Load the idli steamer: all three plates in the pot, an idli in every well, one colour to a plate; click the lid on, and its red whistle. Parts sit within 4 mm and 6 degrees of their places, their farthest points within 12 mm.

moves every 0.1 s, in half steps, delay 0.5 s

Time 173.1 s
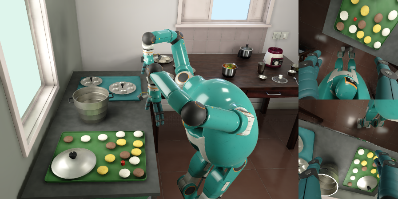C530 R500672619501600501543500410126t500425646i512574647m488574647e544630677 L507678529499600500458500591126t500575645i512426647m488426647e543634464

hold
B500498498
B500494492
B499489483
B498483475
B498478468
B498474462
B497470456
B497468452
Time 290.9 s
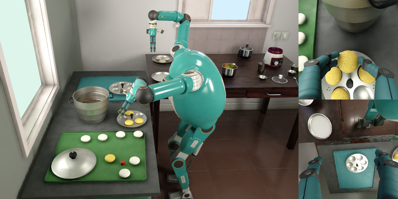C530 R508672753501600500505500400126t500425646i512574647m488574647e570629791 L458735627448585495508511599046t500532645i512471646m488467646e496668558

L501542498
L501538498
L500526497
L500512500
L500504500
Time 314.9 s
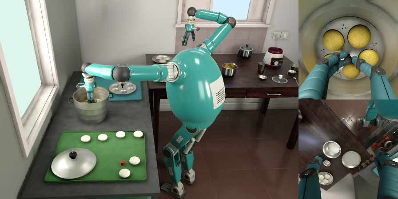C530 R581672785501600500439500421126t500425646i512574647m488574647e653629773 L408724635502600495481505598011t500517645i512490646m488487647e463653590

Lm500498500
L500492500t500499500
L500474500
L500450500
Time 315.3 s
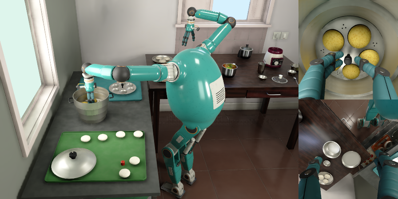C530 R581672785501600500439500421126t500425646i512574647m488574647e653629773 L408725635502600495481505598038t500529645i512474647m488474647e463653590

L500426500
L500408502
L502398508500502500500
L507406522500508498500
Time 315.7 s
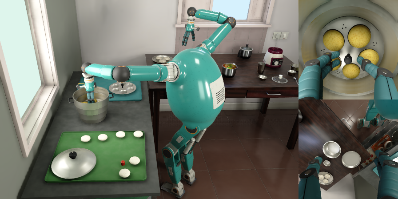C530 R581672785501600500439500421126t500425646i512574647m488574647e653629773 L408722635502600495481505598041t500530645i512471647m488472647e464653590

L517424545500514498500
L526454568500520500500e484492527
L535488586502528500500e482490531
L540514596502530500500e476502536
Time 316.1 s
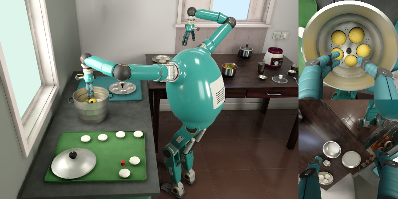C530 R581672785501600500439500421126t500425646i512574647m488574647e653629773 L409703636502600496481505598040t500529645i512471647m488472647e465650590

L538532594502530500500e472510540
L538540590502530498500
L538542590502528498500
L538544590502528500500
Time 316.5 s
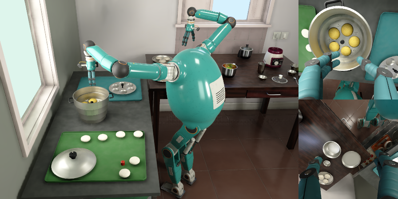C530 R581672785501600500439500421126t500425646i512574647m488574647e653629773 L414692650501600496497504600040t500529645i512471647m488472647e461648596

L538544592504528500500
L538542590502528500500
L538544590502530500500e476516568
L538544590504530500500
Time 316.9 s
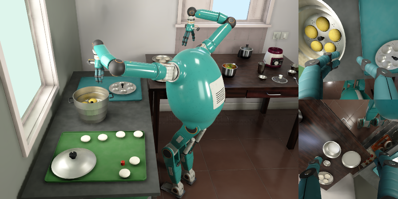C530 R581672785501600500439500421126t500425646i512574647m488574647e653629773 L423700670501600496519504598040t500529645i512471647m488472647e455651605

L538542590504528500500
L538544590502528498500
L536544590502528500500
L535542586502526500500
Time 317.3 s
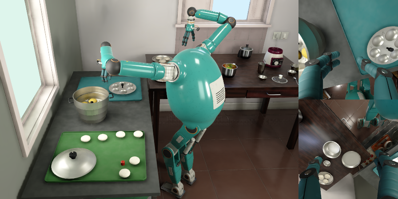C530 R581672785501600500439500421126t500425646i512574647m488574647e653629773 L431710690500600497541503591040t500529645i512471647m488472647e449655619

L535542584502526500500
L533542580502526500500
L531540572502524500500
L526536557502518500500
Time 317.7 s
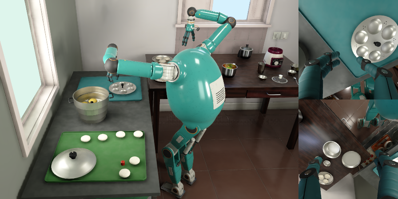C530 R581672785501600500439500421126t500425646i512574647m488574647e653629773 L440720710500600498560501580040t500529645i512471647m488472647e446661636

L516530539502512500500e508510536
L507520522502506500500
hold
hold
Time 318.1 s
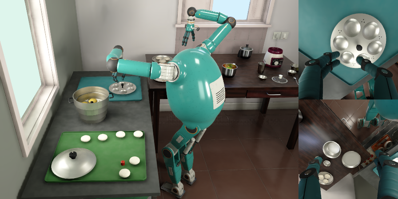C530 R581672785501600500439500421126t500425646i512574647m488574647e653629773 L447729728500600499574501567040t500529645i512471647m488472647e447667653

hold
hold
L500514498t500495500i500505500m500505500
L500530498
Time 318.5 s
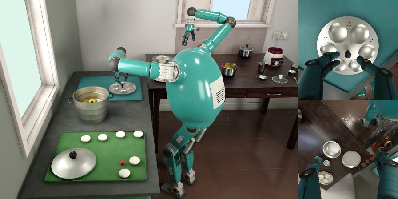C530 R581672785501600500439500421126t500425646i512574647m488574647e653629773 L450733734500600500578500563040t500529645i512471647m488472647e448669659

L500536498i500505500
L498530498t500493499i500505499m500506499
L498518498t500499500i500501500m500501500
L500506500
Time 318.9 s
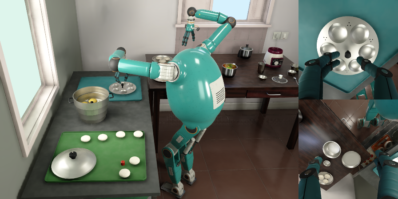C530 R581672785501600500439500421126t500425646i512574647m488574647e653629773 L450734734500600500578500563039t500529645i512472647m488473647e448669659

hold
hold
Lt500496500i500504500m500504500
Li500505500m500505500
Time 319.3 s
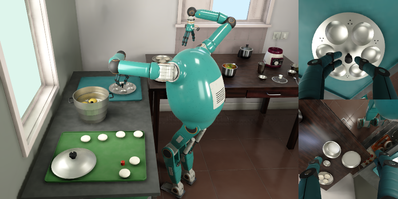C530 R581672785501600500439500421126t500425646i512574647m488574647e653629773 L449741733500600500578500563027t500522645i512478646m488479646e448673659

Lt500495500m500505500
Lt500495500i500505500m500505500
Lt500495500i500505500m500505500
Lt500500501i500505500m500505500
Lt500502500i500505500m500505500
Li500505500m500503500
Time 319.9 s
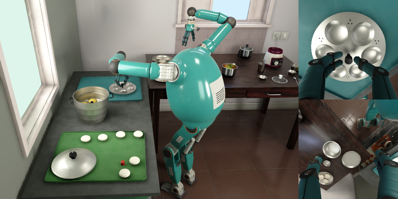C530 R581672785501600500439500421126t500425646i512574647m488574647e653629773 L449741733500600500578500563022t500520645i512480647m488481647e448673659

Li500505500m500500499
Li500505500
Li500505500
Lt500499500i500501500m500501500
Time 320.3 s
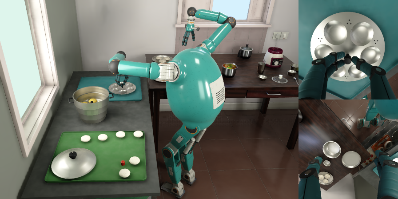C530 R581672785501600500439500421126t500425646i512574647m488574647e653629773 L449741733500600500578500563014t500517646i512486647m488485647e448673659

Lt500491497i500506497m500506498
Lt500487495i500508496m500510497
L500498500
L504484496t500487494i500510495m500510496
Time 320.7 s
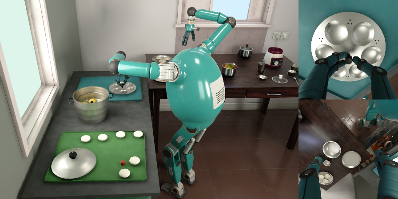C530 R581672785501600500439500421126t500425646i512574647m488574647e653629773 L449741733500600500578500563014t500520646i512491647m488486646e448673659

L511470489t500485493i500512494m500511495
L528466470500502500500t500484493i500513494m500513495
L545468449t500483493i500513494m500514494
L560478434500502500500t500481491i500515493m500516493
L568490428t500478490i500516492m500517492
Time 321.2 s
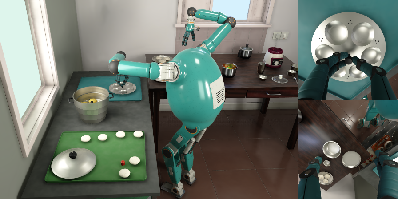C530 R581672785501600500439500421126t500425646i512574647m488574647e653629773 L449740733500600500578500563009t500517645i512492646m488489646e448672658

L564500432t500478489i500517491m500518491
L554504440500502500500t500477489m500519491
L539504457
L528502472
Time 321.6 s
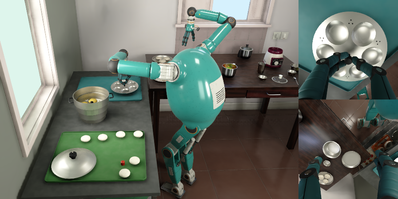C530 R581672785501600500439500421126t500425646i512574647m488574647e653629773 L457734725500600500579500562008t500516644i512493646m488489646e446668649

L513502487
L504500496
hold
hold
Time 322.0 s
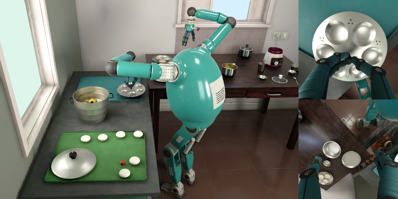C530 R581672785501600500439500421126t500425646i512574647m488574647e653629773 L470734711499600501579500561007t500515644i512493645m488489646e445667639

B500500501
B500500507
B500501517
B500501529
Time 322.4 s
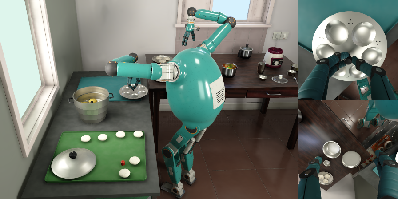C530 R581672785501600500439500421126t500425646i512574647m488574647e653629773 L473734708500600500579500561007t500515644i512493645m488489646e445667638

B500501541
B499502551
B499503560
Li500517492m500520490 B499503567
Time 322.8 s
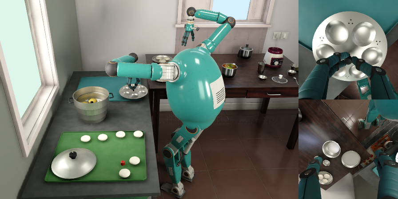C530 R579672785501600500441500419126t500425646i512574647m488574647e650629775 L472734705500600500578500563007t500515644i512493645m488489646e446667635

B499502571
B500502575
B500502574
B499503573
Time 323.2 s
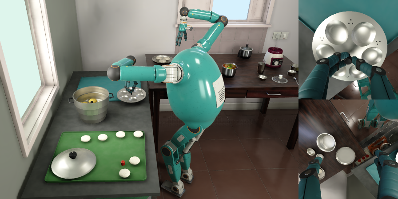C530 R562672783501600500454500411126t500425646i512574647m488574647e634629785 L468734689500600500567500574007t500515644i512493645m488489646e453667615

B499503571
B499502565
B499502558
B500502549
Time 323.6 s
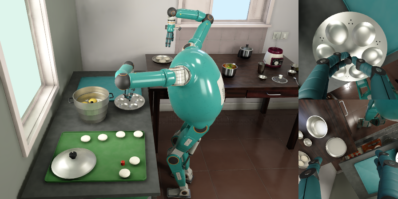C530 R537672777501600500475500403126t500425646i512574647m488574647e608629795 L468734664500600500549500587007t500515644i512493646m488489646e469667589

B500501539
B500501528
B500501516
hold
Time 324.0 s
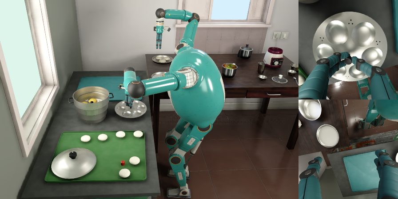C530 R517672766501600500496500400126t500425646i512574647m488574647e582629798 L472734641500600500530500595007t500515644i512493646m488489646e489667568

hold
hold
hold
hold
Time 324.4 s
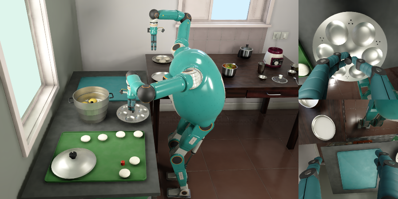C530 R509672760501600500505500400126t500425646i512574647m488574647e571629798 L475734631500600500521500598007t500515644i512493646m488489646e499667560

L503508500500498500500
L507518500500496500500
L507528500500496500500
L506532502500496500500t500478489i500516492m500521489
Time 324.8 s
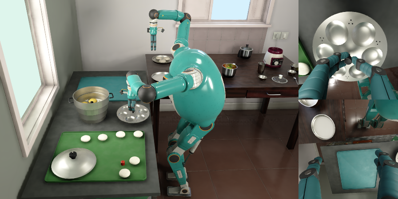C530 R509672760501600500505500400126t500425646i512574647m488574647e571629798 L475734632500600500522500598007t500515644i512493646m488489646e499667561

L504530501
L502520501
L500510500
hold
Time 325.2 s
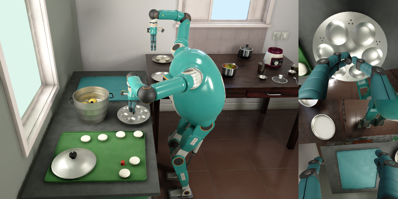C530 R509672760501600500505500400126t500425646i512574647m488574647e571629798 L476738632500600500519500598007t500515644i512493646m488489646e499669560

hold
L501504498t500483493i500512495m500516493
Lt500494498i500504498m500506498
Lt500501500i500499500m500499500
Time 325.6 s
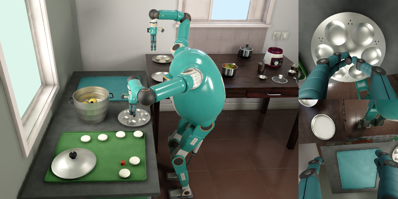C530 R509672760501600500505500400126t500425646i512574647m488574647e571629798 L477742632500600500518500598007t500515644i512493646m488490645e499672561

Lt500502500i500498500m500498500
Lt500503500i500497500m500497500
Lt500504500i500496500m500496500
Lt500513500i500479501m500485501
Lt500521500i500470500m500477501
Lt500521501i500472501m500476501
Lt500512500
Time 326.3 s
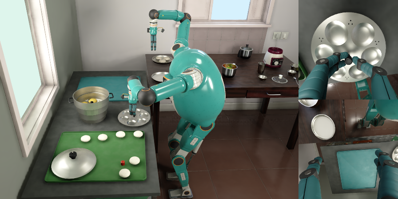C530 R509672760501600500505500400126t500425646i512574647m488574647e571629798 L477742632500600500518500598012t500518645i512492645m488487645e499672561

Lt500505500
hold
L500498500i500499500
L500486497
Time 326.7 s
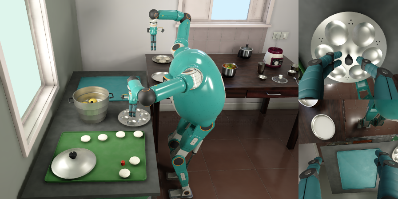C530 R509672760501600500505500400126t500425646i512574647m488574647e571629798 L477743632500600500518500598051t500536645i512467647m488468647e499672561

L500470493
L505458476500496500500
L511454456500494500500
L516466432500490500500
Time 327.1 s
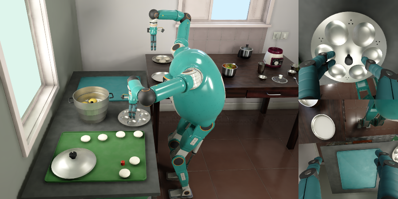C530 R509672760501600500505500400126t500425646i512574647m488574647e571629798 L477743632500600500518500598064t500541645i512460647m488460647e499672561

L517484416500488500500
L521500408498488499500
L522510407498488499500e581476448
L519516410500488500500e582476456
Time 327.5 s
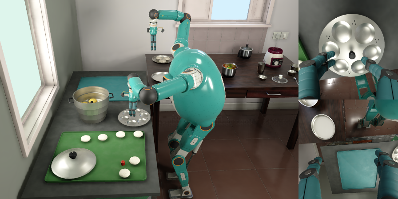C530 R509672760501600500505500400126t500425646i512574647m488574647e571629798 L478734626500600500516500599064t500541645i512460647m488460647e503667556

L519518414500488500500
L516520422500488500500
L516526435498490499500
L509520454500494500500
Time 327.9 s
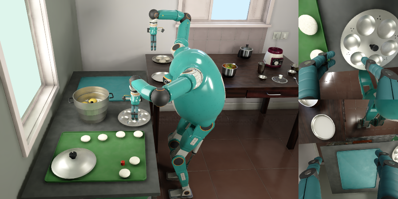C530 R509672760501600500505500400126t500425646i512574647m488574647e571629797 L482733606500600500506500600064t500541645i512460647m488460647e520662543

L506518475500496500500
L503512490
hold
hold
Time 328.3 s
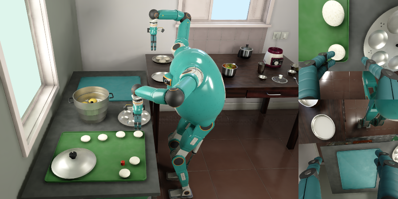C530 R509672760501600500505500400126t500425646i512574647m488574647e571629798 L486738589500600500498500600064t500541645i512460647m488460647e535658537

hold
L496510489
L491520481
L494528488
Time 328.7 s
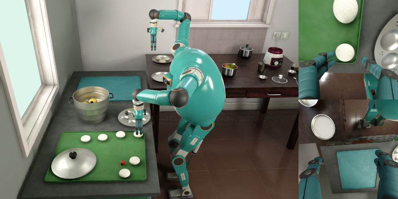C530 R509672760501600500505500400126t500425646i512574647m488574647e571629798 L487741586500600500496500600064t500541645i512460647m488460647e538658536

L498528496
L498518499
L500506500
hold
hold
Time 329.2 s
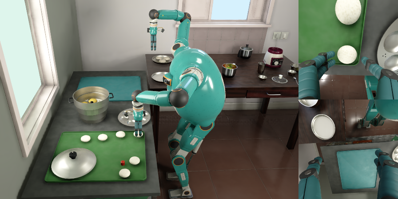C530 R509672760501600500505500400126t500425646i512574647m488574647e571629798 L486744583500600500496500600064t500541645i512460647m488460647e537659536

Lt500496500i500504500m500504500
Lt500489500i500512500m500511500
Lt500496500i500503500m500503500
Lt500496500i500502500m500502500
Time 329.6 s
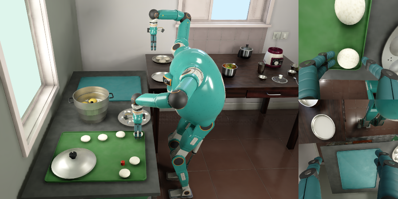C530 R509672760501600500505500400126t500425646i512574647m488574647e571628798 L485747583500600500496500600064t500541645i512460647m488460647e537660536

Lt500495499i500501499m500502499
Lt500494500m500503500
hold
Lm500501500
Lt500496500i500502500m500501500
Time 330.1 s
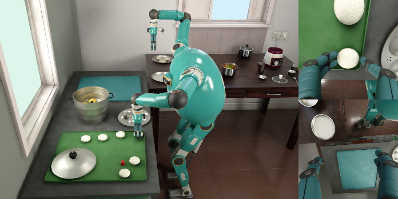C530 R509672760501600500505500400126t500425646i512574647m488574647e571628798 L485746584500600501496499600055t500538645i512465647m488466647e537660536

Lt500496500
L501500496m500502500
L500490500t500495500
L501478508i500501500
L504466528t500496499m500503499
L506462549500502500500i500503500m500504499
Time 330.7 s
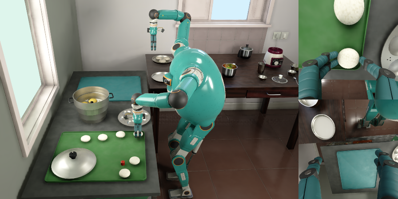C530 R509672760501600500505500400126t500425646i512574647m488574647e571629798 L485746584500600501496499600050t500535645i512468646m488468646e537660536

L508468570
L508476583500502500500e446506520
L509484589i500502500
L510488587500502500500
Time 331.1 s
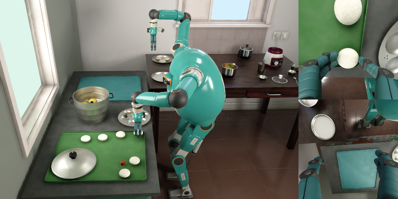C530 R509672760501600500505500400126t500425646i512574647m488574647e571629798 L486742586500600500496500600047t500533646i512468646m488468647e536659536

L509492579
L509496569501502498500
L506498549
L503498532
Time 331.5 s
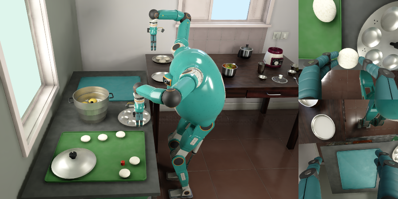C530 R509672760501600500505500400126t500425646i512574647m488574647e571629798 L488736604500600500498500600047t500533645i512469646m488468646e525661540

L502500514
L502500504
L500500500
hold
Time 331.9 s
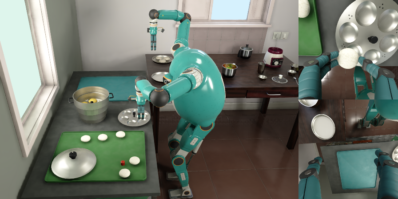C530 R509672760501600500505500400126t500425646i512574647m488574647e571629798 L490735618500600500499500600047t500533645i512469647m488468646e513665548

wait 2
L500512500
L502526501
L500538503
L500544503e491518506
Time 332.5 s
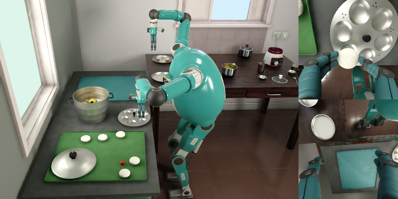C530 R509672760501600500505500400126t500425646i512574647m488574647e571629798 L490735620500600500499500600047t500533645i512469647m488468646e511666549

L500538503
L499526502
L500512500
L500504500
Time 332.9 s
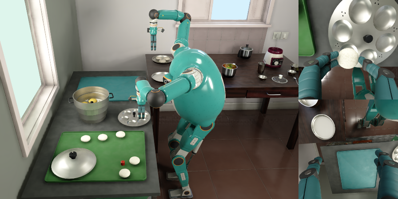C530 R509672760501600500505500400126t500425646i512574647m488574647e571629798 L490740621500600500499500600047t500533645i512469647m488468646e510669549

hold
hold
Lm500503500
Lt500499500i500501500m500501500
